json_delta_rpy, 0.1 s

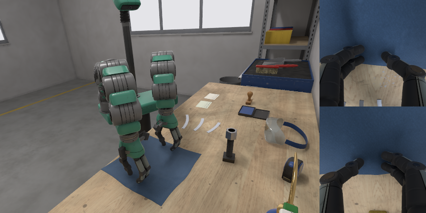R 794 -376 924, 1 0 -100, 92 39 1, 31, tips 0 -25 145, 12 23 146, -12 23 146. L 716 -186 923, 2 1 -100, -92 -39 -2, 31, tips 0 24 145, 12 -23 147, -12 -23 147. Camera 1289 -545 1400, -79 45 -41, 52 85 -6

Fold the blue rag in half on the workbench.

{"right": {"position": {"x": 0.0, "y": -0.2, "z": -0.7}}, "left": {"position": {"x": -0.3, "y": 0.4, "z": -0.5}, "grip": 0.25}}
